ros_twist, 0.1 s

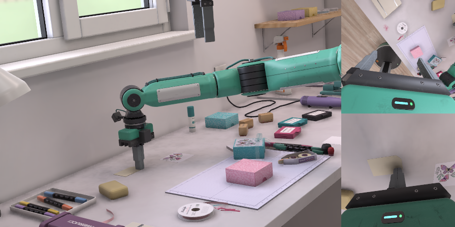R 725 -529 13, 1 1 -100, -70 -71 -1, 0. L 569 -103 424, 0 0 -100, 0 -100 0, 110. Camera 786 1127 532, -10 -97 -22, -99 12 -10

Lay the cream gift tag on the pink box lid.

right_twist: {linear: {x: 0.018, y: 0.003, z: 0.041}, angular: {x: -0.01, y: -0.05, z: 0.79}}
right_gripper: {position: 0.007}
left_twist: {linear: {x: 0.003, y: -0.003, z: -0.002}, angular: {x: 0.00, y: 0.00, z: 0.00}}
left_gripper: {position: 0.110}
